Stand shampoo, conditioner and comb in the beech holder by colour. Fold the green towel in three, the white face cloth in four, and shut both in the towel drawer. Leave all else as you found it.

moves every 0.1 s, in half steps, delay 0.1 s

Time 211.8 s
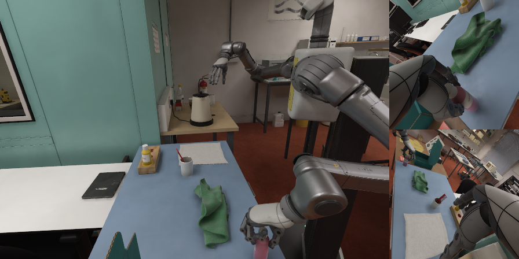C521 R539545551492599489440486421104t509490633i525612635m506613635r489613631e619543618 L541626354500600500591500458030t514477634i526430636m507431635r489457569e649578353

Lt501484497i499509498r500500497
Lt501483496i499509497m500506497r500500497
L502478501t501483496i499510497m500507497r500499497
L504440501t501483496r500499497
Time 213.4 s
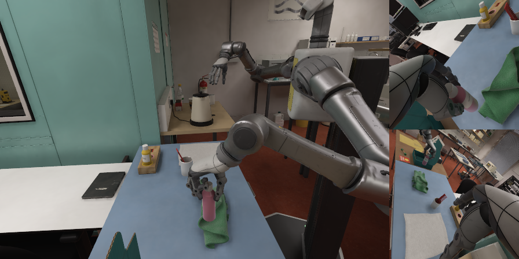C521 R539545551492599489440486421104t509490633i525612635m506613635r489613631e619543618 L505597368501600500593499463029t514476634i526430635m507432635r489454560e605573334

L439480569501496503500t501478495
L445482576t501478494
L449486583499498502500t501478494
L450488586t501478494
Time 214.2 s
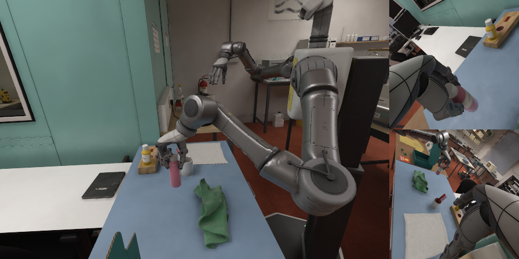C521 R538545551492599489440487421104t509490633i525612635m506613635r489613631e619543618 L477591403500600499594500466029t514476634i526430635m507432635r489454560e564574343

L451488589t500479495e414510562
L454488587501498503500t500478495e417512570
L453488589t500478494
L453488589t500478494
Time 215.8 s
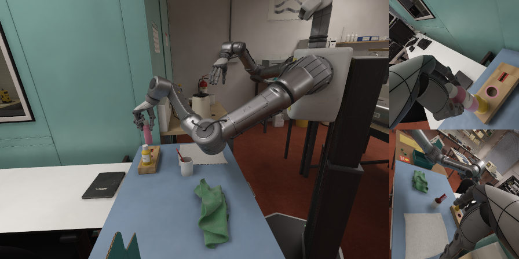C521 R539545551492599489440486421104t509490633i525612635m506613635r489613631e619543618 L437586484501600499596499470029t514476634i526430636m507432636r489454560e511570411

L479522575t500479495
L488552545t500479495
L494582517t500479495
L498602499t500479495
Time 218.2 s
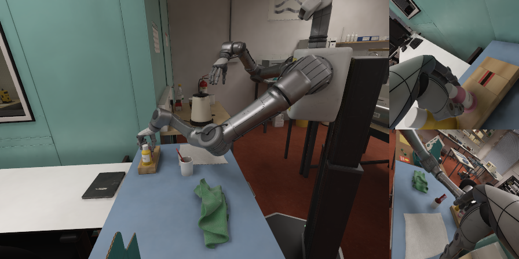C521 R539545551492599489440486421104t509490633i525612635m506613635r489613631e619543618 L431624500497600502595504470029t514477634i526430635m507432635r489454560e518581426

Lt499478495
Lt499478495
Lt499478495
Lt499489498i499507498m500503499
Lt500500499i500501500m500501500
Lt500501500i500499500m500499500
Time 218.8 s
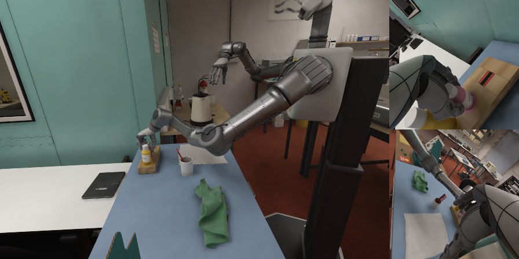C521 R539545551492599489440486421104t509490633i525612635m506613635r489613631e619543618 L431624500497600502595504470030t514477634i526430635m507432636r489454560e518581426

hold
Lt500500501i500499500m500499500
Lt500501500i500499500m500498500
Lt499504500i500495500m500494500
Lt499506499i500489499m500488499r500502505
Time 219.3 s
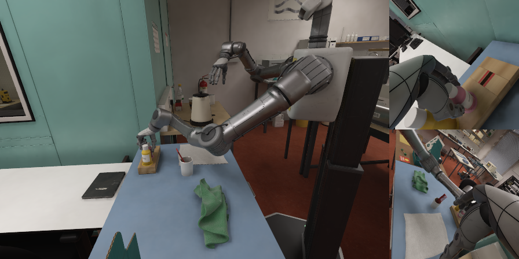C521 R539545551492599489440486421104t509490633i525612635m506613635r489613631e619543618 L431624500497600502595504470034t514479635i526428636m507430636r489454560e518581426

Li500490500m500488500r500503507
Lt500502500r500503507
Lt500499500r500501506
Lt500498500m500499500
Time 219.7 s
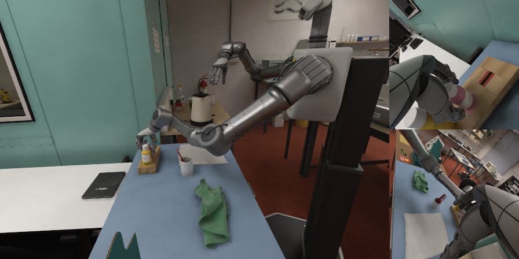C521 R539545551492599489440486421104t509490633i525612635m506613635r489613631e619543618 L431624500497600502595504470051t513485634i526418635m507418635r489456566e518581426

Lt500498500
Lr500500501
hold
hold
L501460498t501497500i500504500m500504500
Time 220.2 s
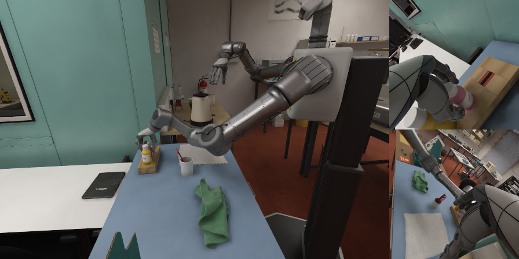C521 R539545551492599489440486421104t509490633i525612635m506613635r489613631e619543618 L431624500497600502595504470050t513483634i526417636m507416636r489457571e518581426

L501420498t501493500i500505500m500505500
L503408497t502490500i500506500m500506500
L508414495501498498500t501496500i500506500m500506500
L521434482501492492500t500497500i500505500m500505500
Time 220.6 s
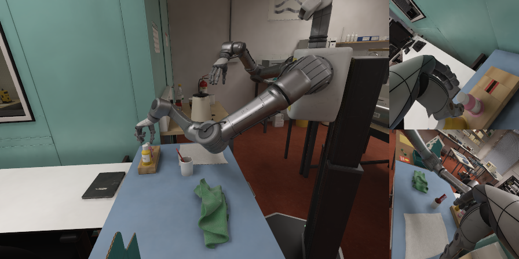C521 R539545551492599489440486421104t509490633i525612635m506613635r489613631e619543618 L432609499496600503595504471037t514475634i526422636m507422636r489457571e516578424

L535460468498484487500i500502500m500502500
L549482458498478482500t501491499i499504499m500504499r500500499e500502481
L560496452499476478500t500499500i500501500m500501500r500500501
L562502446500474477500t500497499i500502499m500503499r501500500
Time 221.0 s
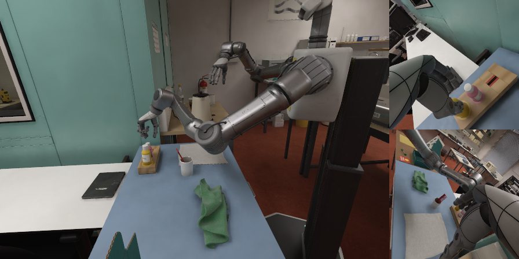C521 R539545551492599489440486421104t509490633i525612635m506613635r489613631e619543618 L440601492506600503598495483027t515470634i525427635m507427635r489457571e515576420

L565504445498474476500t499503500i500499500m500499500r500500501
L564504447498474476500
L564504447498472476500t500502501
L564504447498472476500
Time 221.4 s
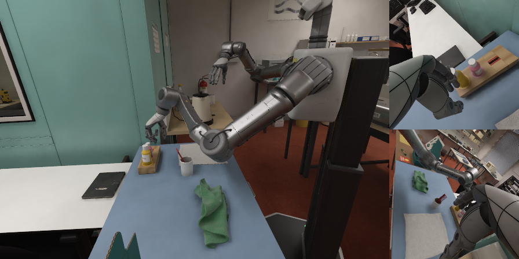C521 R539545551492599489440486421104t509490633i525612635m506613635r489613631e619543618 L455602481521598506598479503029t515472634i525427635m507427635r489457572e519582414

L564506447498474476500e513510475
L564506447498474476500e503492450
L559504449497476478500e490470428
L538502467497486484500e487470448
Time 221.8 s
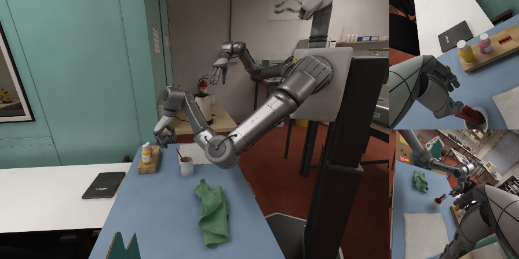C521 R539545551492599489440486421104t509490633i525612635m506613635r489613631e619543618 L469603469535593511590464522030t515473634i525427635m507426635r489457572e523585406

L514498486498494493500e491484484
hold
hold
L509516503500502500500e498494493
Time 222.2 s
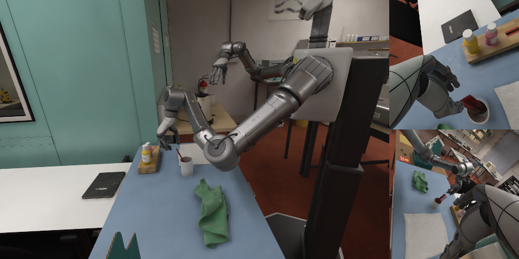C521 R539545551492599489440486421104t509490633i525612635m506613635r489613631e619543618 L472603467538592512587460527030t515473634i525427635m507426635r489457572e521581399

L517532506499502502500e500492481
L519538505e500490477
L519536505499502502500e499490478
L516534504e499488480
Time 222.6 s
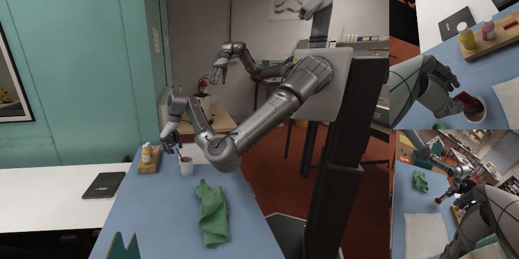C521 R539545551492599489440486421104t509490633i525612635m506613635r489613631e619543618 L475610468538592511588461526030t515473634i525427635m507426635r489457572e521580396

L514532503e498486482
L510518502e497492490
Le498498499
hold
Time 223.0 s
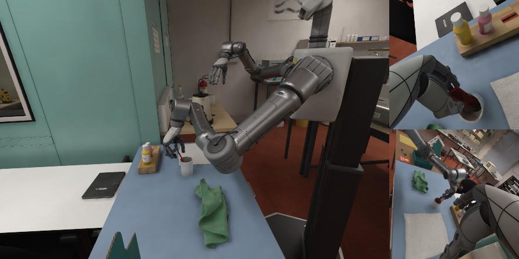C521 R539545551492599489440486421104t509490633i525612635m506613635r489613631e619543618 L477616469537592510589461526030t515473634i525427635m507426635r489457572e521578392

hold
Lt500498500m500501500
Lt501494500i500504500m500504500
hold
Lt501495500i500504500m500505500
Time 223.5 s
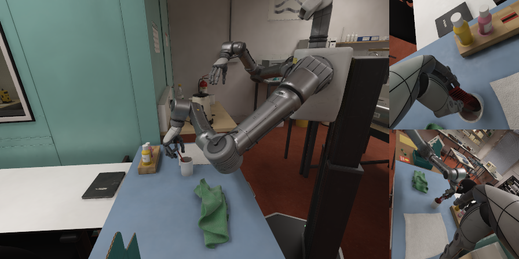C521 R539545551492599489440486421104t509490633i525612635m506613635r489613631e619543618 L477616469537592510589461526024t515469634i525429635m507429635r489457572e521578392

Lt501496500i500504500m500505500
Lt501496500i500504500
Lt501496500i500504500m500505500
Lt501496500i500504500m500505500
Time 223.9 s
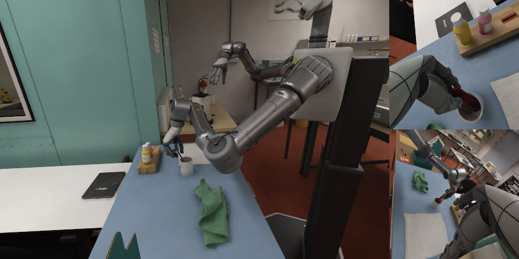C521 R539545551492599489440486421104t509490633i525612635m506613635r489613631e619543618 L477616469537592510589461526013t516464634i525434635m507434635r489457572e521578392

Lt501496500i500504500m500505500
Lt501496500i500504500m500505500
Lt501496500i500504500m500505500
Lt500501500i500504500m499500500
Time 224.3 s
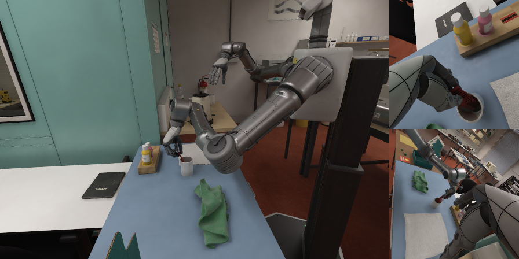C521 R539545551492599489440486421104t509490633i525612635m506613635r489613631e619543618 L477616469537592510589461526005t517460634i525438635m507439635r489457572e521578392

Li500505500m500499500
Lt500497499i500501500m500502499
Lt501489497i499502499m500506498r500500498
Lt502482495i499504498m499508497r500500497
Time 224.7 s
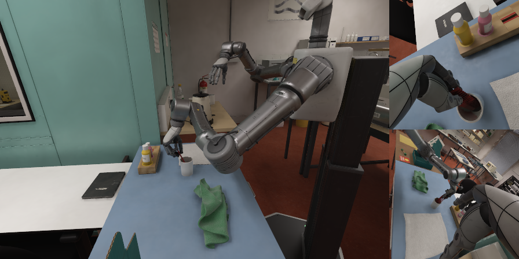C521 R539545551492599489440486421104t509490633i525612635m506613635r489613631e619543618 L477616469537592510589461526004t517461635i526441636m507441635r489457572e521578392

Lt502481493i498507497m499509496r500500497
Lt502482494i498508497r500500497
Lt502483494r500500497
Lt501483494r500500497
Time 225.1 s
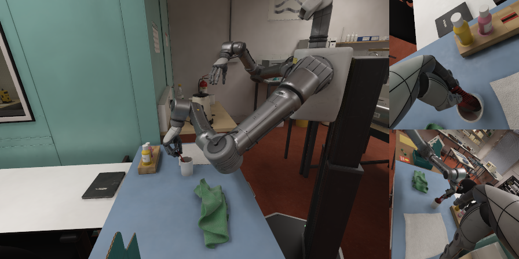C521 R539545551492599489440486421104t509490633i525612635m506613635r489613631e619543618 L477616469537592510589461526001t517458634i525441635m506441636r489457568e521578392

Lt501483494r500499497
L499492497t501483494r500499497
L488464493t501483494r500499497e474454489
L476430489t501483494r500499497e453408477
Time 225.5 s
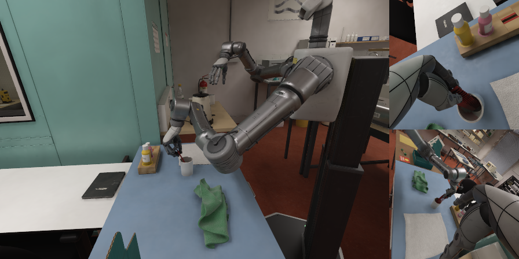C521 R539545551492599489440486421104t509490633i525612635m506613635r489613631e619543618 L477615469537592510589461526001t517458634i525441635m506441635r489456564e521577392

L471414487t501483494e451394478
L471412487t501483494r500499498e459398483
L471412487t501483494r500499499e467410490
L472418488t501483494r500499499e476424496
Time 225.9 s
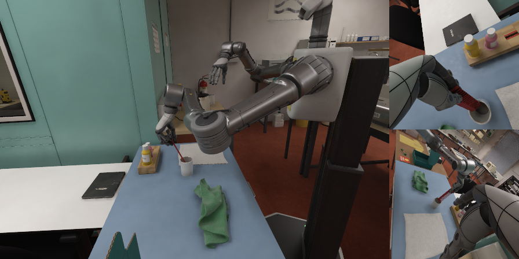C521 R539545551492599489440486421104t509490633i525612635m506613635r489613631e619543618 L470597466537592510589462526001t517458634i525440636m506442635r489455561e512557387

L484450492t501483494e487458502
L494480498t501483494e494484504
Lt501483494
L503498499t500483494
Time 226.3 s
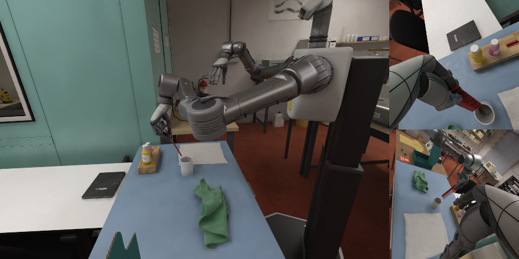C521 R539545551492599489440486421104t509490633i525612635m506613635r489613631e619543618 L466588465537592510589461526001t517458634i525440636m506442635r489454560e508546386

Lt500483494
Lt500483494
L496498522501502504500t500483494
L488498562499506515500t500483494
L483500589497510520500t500483494
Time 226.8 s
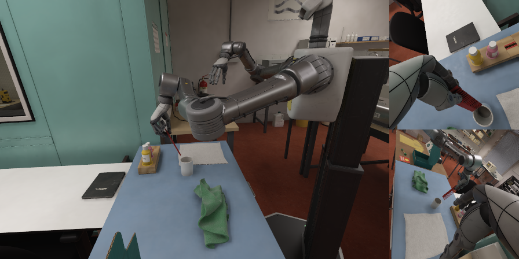C521 R539545551492599489440486421104t509490633i525612635m506613635r489613631e619543618 L466588467536593510589462525001t517458634i525440636m506442635r489454560e508546387

L479498599497512520500t500484494
L479496599497512520500t500484494
L481496595496512522500t500484494
L481498595497512525500t500484494m500509496
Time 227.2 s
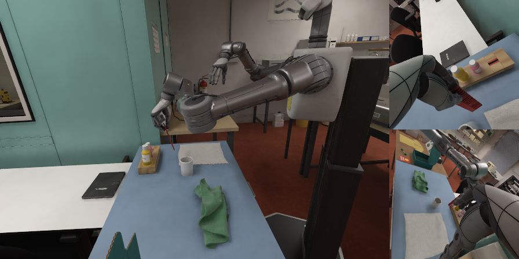C521 R539545551492599489440486421104t509490633i525612635m506613635r489613631e619543618 L460588490522597505596478517001t517458634i525440636m506442635r489454560e503548405

L481498595498512523500t500484494e492496586
L478500590499512521500t499484494e495492583
L470500583499512521500t499484494e499492580
L453502564498510516500t499483494
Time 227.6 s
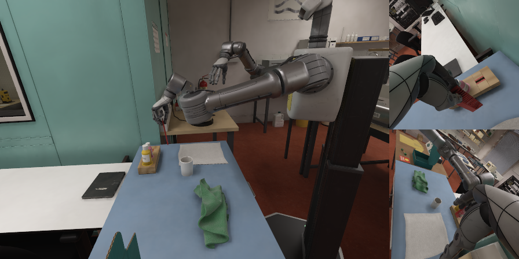C521 R539545551492599489440486421104t509490633i525612635m506613635r489613631e619543618 L454589510507600501599493509001t517458634i525441636m507442636r489454560e502547423

L436504543500508513500t499483494
L421506525501506509500t499484494
L409510510502504505500t499484494
L427506501502504505500t499484494
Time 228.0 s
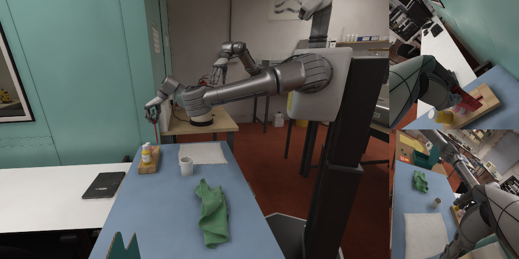C521 R539545551492599489440486421104t509490633i525612635m506613635r489613631e619543618 L439590520501600499600499503001t517458634i525441636m507442636r489454560e502545437

L467500497t499484494
L493496495501500503500t499484494
Lt499484494
Lt499484494
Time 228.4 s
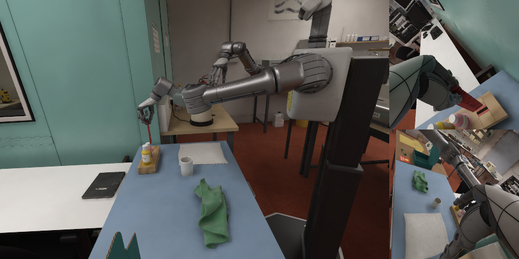C521 R539545551492599489440486421104t509490633i525612635m506613635r489613631e619543618 L431591520499600499600501502001t517458634i525441636m507442636r489454560e503544442

L501514498501502503500t499484494m499509495
L501540498499504504500t499484494e506516506
L503550497499504504500t499484494
L503544497499504504500t499484494
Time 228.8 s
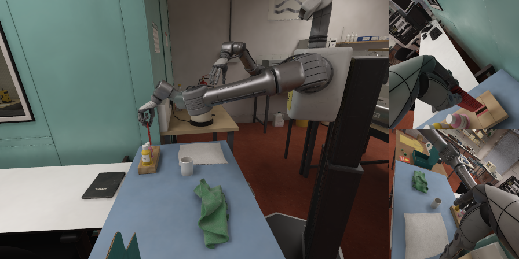C521 R539545551492599489440486421104t509490633i525612635m506613635r489613631e619543618 L431597520498600499600502500001t517458634i525441636m507442635r489454560e503545442

L503534497t499484494
L503524497t499484494
L501524496t499484494
L501528496t499484494
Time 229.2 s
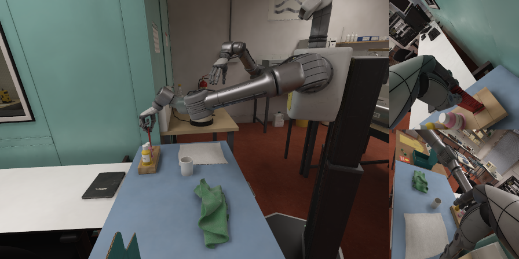C521 R539545551492599489440486421104t509490633i525612635m506613635r489613631e619543618 L431604520496600498600504499001t517458634i525441636m507442635r489454560e505550442

L503532499t499484494
L503536499t499484494
L501528496t499484494
L501512496t499484494
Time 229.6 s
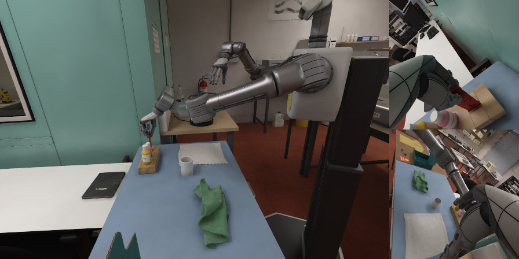C521 R539545551492599489440486421104t509490633i525612635m506613635r489613631e619543618 L431612520497600498600503499001t517458634i525441636m507442635r489454560e506553444

Lt499484494
Lt499484494
Lt499484494
Lt499492497i500504498m499504498
Lt500500501i500500501m500500501
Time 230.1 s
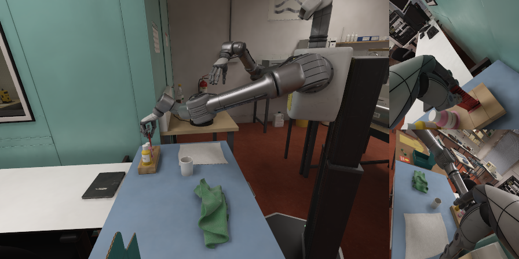C521 R539545551492599489440486421104t509490633i525612635m506613635r489613631e619543618 L431613520496600499600504499001t517459634i525441635m507442635r489454560e507554444

Lt500501500i500499500m500499500
hold
Lt500500499i500499499m500499499
Lt500501500i500498500m500499500
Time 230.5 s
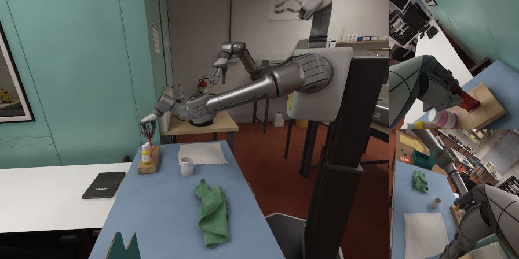C521 R539545551492599489440486421104t509490633i525612635m506613635r489613631e619543618 L431613520496600499600504499004t517461635i525440636m507441635r489454560e507554444

Lt499504500i500495500m500494500r500500501
Lt499508500i500492500m500491500r500502505
Lt499508500i500492500m500490500r500501506
Lr500501506
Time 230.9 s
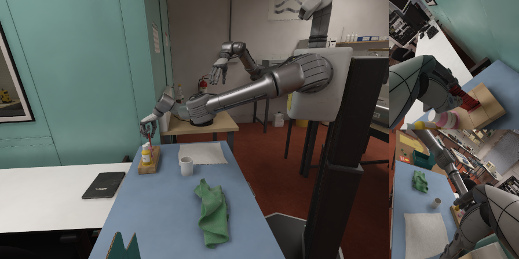C521 R539545551492599489440486421104t509490633i525612635m506613635r489613631e619543618 L431613520496600499600504499013t516464635i525435635m507435635r489454562e507554444

Lt500502500r500501506
hold
Lm499500500r500501503
hold
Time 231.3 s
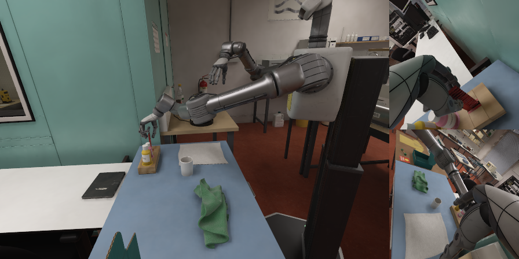C521 R539545551492599489440486421104t509490633i525612635m506613635r489613631e619543618 L431613520496600499600504499024t515469634i525430635m507429635r489456569e507554444

Lr500500501
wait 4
L504498495
hold
hold
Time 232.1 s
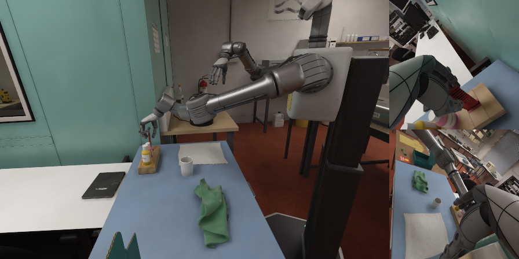C521 R539545551492599489440486421104t509490633i525612635m506613635r489613631e619543618 L431613520496600499600504499024t515470634i525430635m506429635r489456571e507554443

hold
R498522510500514500500 L501458498
R494546523500530500500 L504420495e482456491
R495554530499536502500 L516416486500506500500e479456469
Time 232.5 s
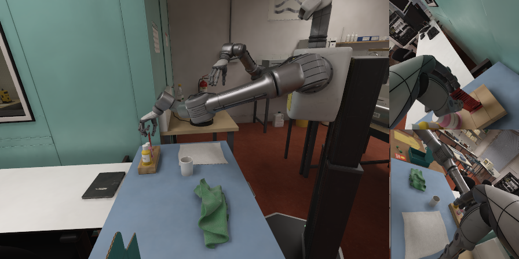C521 R538548553491599489434486426104t509490633i525612635m506613635r489613631e621544618 L431607520496600499600504499024t515470634i525430635m506429635r489456571e506553443

R496552528501534503500 L530432477500514500500
R492552527502534501500 L546456461502522501500
R490554526500536500500 L561478448502530501500
R493554525500536500500 L569486440502534501500
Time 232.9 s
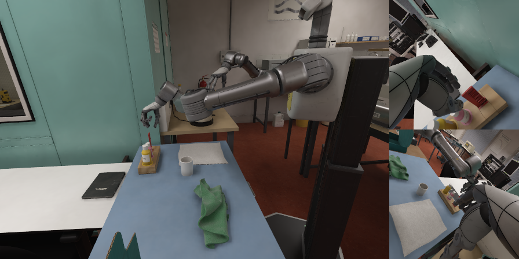C521 R536560561488599492417486446104t509490633i525612635m506613635r489613631e630551619 L439594514494600500599506486024t515469634i525430635m506429635r489456571e502547429

R494554528502536501500 L570488440502534501500
R494554530502534501500 L572488443502536501500e511492400
R494554530502534501500 L572488443502536501500e514484401
R492554529502536501500 L572488441502536501500e520482403
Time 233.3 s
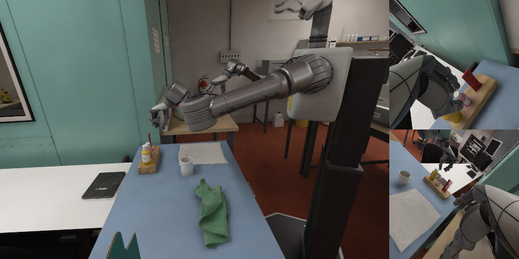C521 R534572567487599495406486470104t509490633i525612635m506613635r489613631e636559617 L454592502492600503591509460024t515469634i525430635m506429635r489456571e503547405

R493550525502534501500 L570488440502534501500
R496532516502520501500 L570486440503534499500
L572488443503536499500
R503500499502502501500 L572486443502536501500
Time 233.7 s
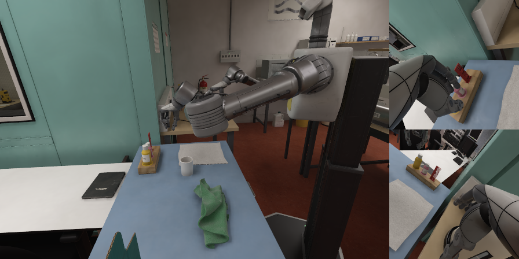C521 R533581572486599497402486488104t509490633i525612635m506613635r489613631e639568613 L469589489491599507578512438024t515469634i525430635m506429635r489456571e508543384

R503498499 L572488441502536501500
L572488441502536501500e543450422
L566488447502532501500
L542492466503520499500
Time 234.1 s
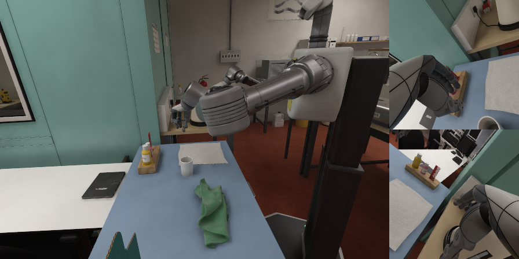C521 R533581572486599498402486488104t509490633i525612635m506613635r489613631e639568613 L482586478491599511561514422024t515469634i525430635m506429635r489456571e517535365

L515498488501508498500
hold
hold
hold
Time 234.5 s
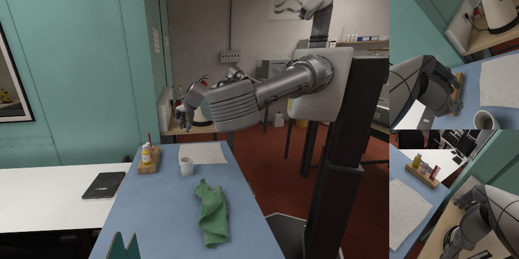C521 R533581572486599498402486488104t509490633i525612635m506613635r489613631e639568613 L487585474491599512553515417024t515469634i525430635m506429635r489456571e521531360

L505498498
R505496498
R503496497
hold
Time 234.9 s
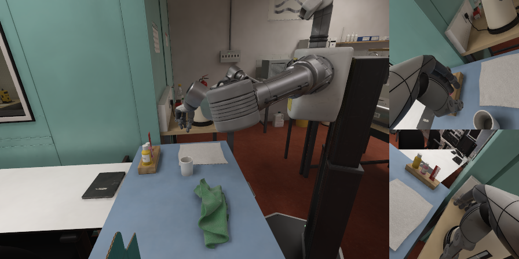C521 R533581572486599498402486488104t509490633i525612635m506613635r489613631e639568613 L487585474492599512554515417024t515469634i525430635m506429635r489456571e521531360

hold
hold
hold
B494502508
B484505521
